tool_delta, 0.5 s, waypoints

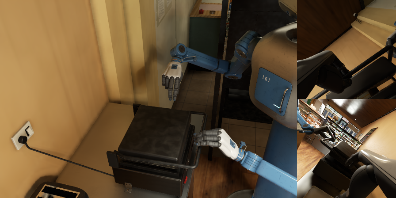R 97 975 1357, -10 94 -33, -27 -34 -90, 112, tips 21 -1 176, 34 133 178, 9 133 178, -14 57 94, -30 55 84. L 181 980 980, -94 18 28, 17 98 -5, 0, tips 23 -58 176, 31 -78 180, 6 -68 175, -18 -69 172, -39 -83 156. Camera 1229, -4 59 80, 100 7 0

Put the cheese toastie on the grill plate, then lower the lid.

R501500500500500500501t500500500i500499500m500500500r500500500l500500500 L501503496500500499531t499520501i499483498m500477503r500478500l500487499
